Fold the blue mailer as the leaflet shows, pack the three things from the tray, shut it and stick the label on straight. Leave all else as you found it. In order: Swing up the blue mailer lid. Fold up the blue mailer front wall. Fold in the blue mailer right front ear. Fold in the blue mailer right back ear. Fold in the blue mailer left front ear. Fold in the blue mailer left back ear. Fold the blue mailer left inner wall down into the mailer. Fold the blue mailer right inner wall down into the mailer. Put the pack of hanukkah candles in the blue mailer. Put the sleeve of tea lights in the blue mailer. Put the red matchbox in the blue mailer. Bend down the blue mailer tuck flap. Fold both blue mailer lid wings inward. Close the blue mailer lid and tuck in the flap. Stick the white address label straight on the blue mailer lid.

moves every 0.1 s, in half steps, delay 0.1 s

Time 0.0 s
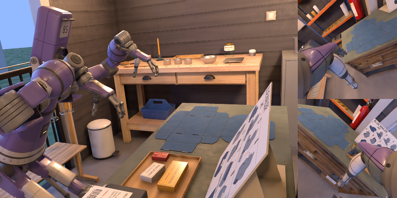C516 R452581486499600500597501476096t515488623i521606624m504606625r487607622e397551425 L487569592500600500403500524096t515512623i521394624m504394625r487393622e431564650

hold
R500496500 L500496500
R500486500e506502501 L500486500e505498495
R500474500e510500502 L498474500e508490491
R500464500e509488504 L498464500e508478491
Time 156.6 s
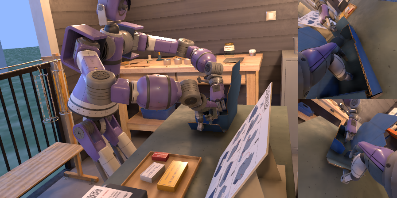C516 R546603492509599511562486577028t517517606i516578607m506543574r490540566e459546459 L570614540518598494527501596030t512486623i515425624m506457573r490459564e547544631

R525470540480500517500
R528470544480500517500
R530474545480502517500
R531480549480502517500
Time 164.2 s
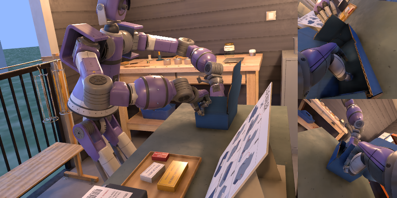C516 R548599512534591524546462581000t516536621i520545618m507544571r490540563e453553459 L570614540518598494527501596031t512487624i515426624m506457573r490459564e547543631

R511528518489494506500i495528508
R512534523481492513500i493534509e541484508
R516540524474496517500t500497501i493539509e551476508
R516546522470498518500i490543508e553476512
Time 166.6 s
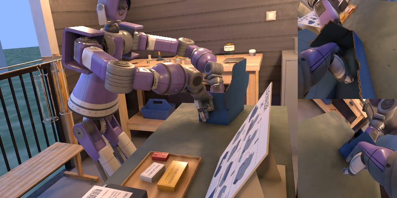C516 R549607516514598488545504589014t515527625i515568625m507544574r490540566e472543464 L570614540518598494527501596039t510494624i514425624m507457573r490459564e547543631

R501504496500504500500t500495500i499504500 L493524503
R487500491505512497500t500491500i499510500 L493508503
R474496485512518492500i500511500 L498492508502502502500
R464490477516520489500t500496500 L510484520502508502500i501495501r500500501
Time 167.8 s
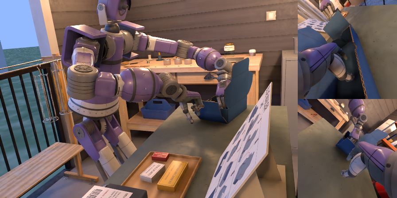C516 R535596500528596507560477577026t515519625i515575625m507544574r490540566e441540453 L580614553516598491544501590038t515490624i515417625m507457574r490459566e545546635

hold
hold
hold
R507498514500504500500 L505506505500504502500t500499501i501500500
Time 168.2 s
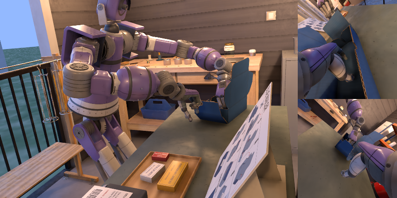C516 R535595500528596508559476577026t515519625i515575625m507544574r490540566e441540453 L580614553516598492544500590038t515490624i514417625m507457574r490459566e545546635

R513494529500506500500 L511490508500506502500e504490499
R515492538500508500500 L518494512500510502500t500500501
R511492537500508500500 L520506512500512500500
R509492536500506500500 L511526508500508500500
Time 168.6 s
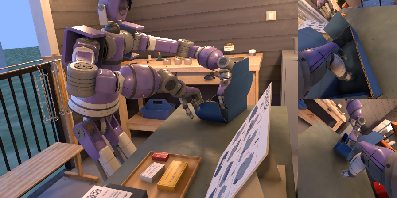C516 R537594506528596507563476574026t515519625i515575625m507544574r490540566e444539453 L583614555515598491549500587037t515489625i515417625m507457574r490459566e546545633

R510494533500506500500 L504532501t500500499
R508498522 L502536502
hold
hold
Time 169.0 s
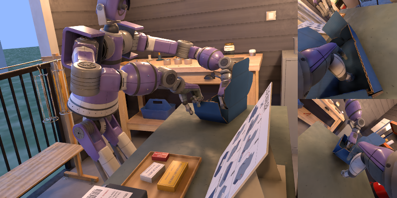C516 R538593511529596506565476572026t515519625i515575625m507544574r490540566e447539454 L583614555516598491550500587038t516490624i515417625m507457574r490459566e546546632

Lt498499501i500500501
R508500502
R523490519502500498500 L503536505
R539480538505500495500 Lt498499501
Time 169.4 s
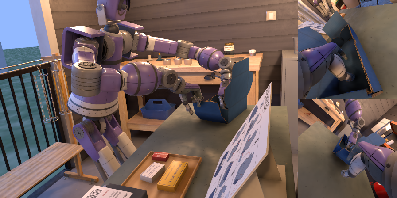C516 R539592513529595506565475572026t515519625i515575625m507544574r490540566e448540454 L583614555516598491550500587038t516490624i515417625m507457574r490459566e546546632

R549478551505500495500e550506514
R551484553507502495500e552506516
R551494553507500493500
R551502551507500493500
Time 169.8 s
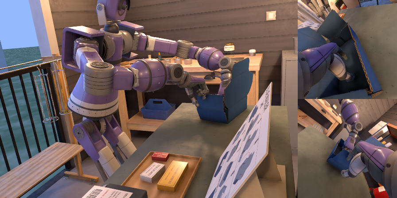C516 R548588524533594511564469570025t515519625i515575625m507544574r490540566e459542458 L583614555516598491550500587038t516489624i515417625m507457574r490459566e546546632

R546514546507500493500 Lt497499500
R539524538507500493500
R526536523508500491500
R516540511508500491500 L504538503t497499501
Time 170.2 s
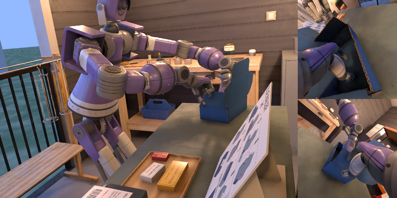C516 R555592532538591516562462568025t515519625i515575625m507544574r490540566e465548462 L583614555516598491550500587038t516489624i515417625m507457574r490459566e546546632

R510530502i500501500
hold
hold
Ri500499500 Lt496499500
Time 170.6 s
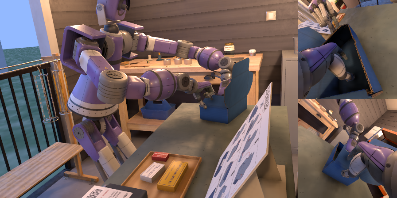C516 R556595533540590518561459568026t515519625i515576625m507544574r490540566e465550463 L583614555516598491550500587038t516489625i515417626m507457574r490459566e546546632

R506508499
R510518500497500504500
R516528503492500509500i501498500
R519534506487498514500
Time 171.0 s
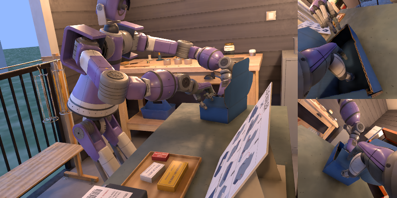C516 R557598534538591516562462569026t515519625i515576625m507544574r490540566e467551464 L583614555516598491550500587038t515490624i515417625m507457574r490459566e546546632

R519536508482496517500
R517534507477496522500
R516530509473496525500i500499500e557476530 Lt496498500
R516526509471498525500e559472532
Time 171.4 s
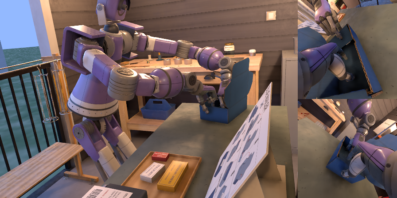C516 R559604535525597503564482575025t515519625i515575625m507544574r490540566e477548469 L583614555516598491550500587038t515490624i515417625m507457574r490459566e546546632

R513522507473500523500
R510514502483500515500i500499500
Li501500500
hold
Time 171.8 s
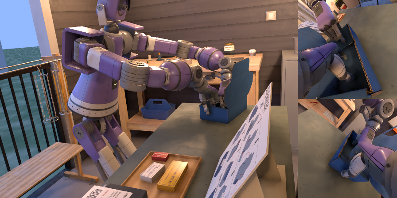C516 R560606536515598490565498576025t515519625i515575625m507544574r490540566e484545474 L583614555516598491550500587038t515489624i515417625m507457574r490459566e546546632

hold
R507506497498502502500t500503500i499500500 Lt495499500
R507506497495502503500t500505500
R505506497493500507500t500505500
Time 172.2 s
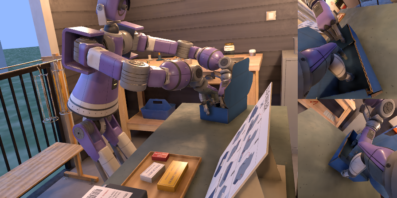C516 R560606536514598489565500576024t515521625i515576625m507544574r490540566e484545474 L583614555516598491550500587038t515489624i515417625m507457574r490459566e546546632

R505508497492500511500t500505500i501499500
R505508497490500510500t500505500 Li501501500
R505508497488500510500t500505500
R503510496488500510500t500507498i501492499m500500499r500500499
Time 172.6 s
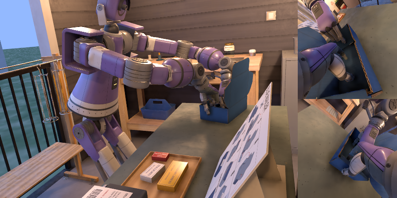C516 R559607535508598482565509576019t515526625i515576625m507544574r490540566e487543477 L583614555516598491549500587038t515490624i515417625m507457574r490459566e546546632

R503510496489500512500t500505498m500500498r500500498
R503510496490500510500t500505499i500491499 Li500501501
R503508496490500510500t501505499i501492499m500500498r500500498 Lt496498501
R503508496488500510500t501506499i501492499m500500498
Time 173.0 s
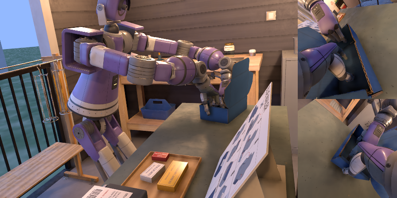C516 R558608534501597474564519575012t515530624i515571625m507544572r490540564e490542480 L583614555516598491550500587038t515490624i515417625m507457574r490459566e546546632

R503506496490500510500t501507498i501491498m500500498r500500498
R503506496492500509500t501507498i501490498
Rt501508498i501489498m500500499 Lt497498500
Rt501508498i502488497m500500499r500501499
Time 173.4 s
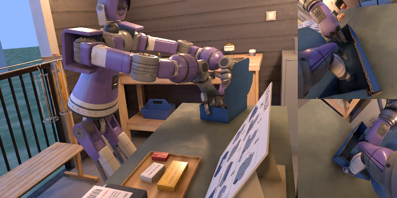C516 R558608534496595469563527573009t516533623i515570625m507544570r490540562e493540482 L583614555516598491550500587037t515489625i515417625m507457574r490459566e546546632

R503506495500500500500t501509498i502486497m500500499
R503506495505500497500t501510497i502485496m500500499
R501506496507500495500t501512496i502485496m500500499r500500499
R501506494507500495500t501514496i502484496m500500499 Lt498498500
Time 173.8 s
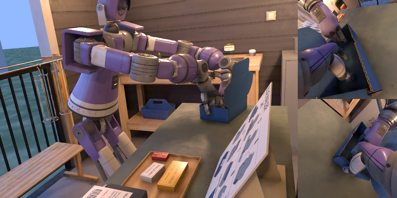C516 R558608534499596471563523574007t516533623i515569625m507544569r490541561e491541481 L583614555516598491550500587038t516489624i515417625m507457574r490459566e546546632

R503506496507500495500t502514496i502482496
R503506496507500493500t502515495i502481495m500500499r500500499 Li501502500
R501506494507500493500t502518494i503480494
R501506494507500495500t502520493i503479493m500500499 Lt498498501
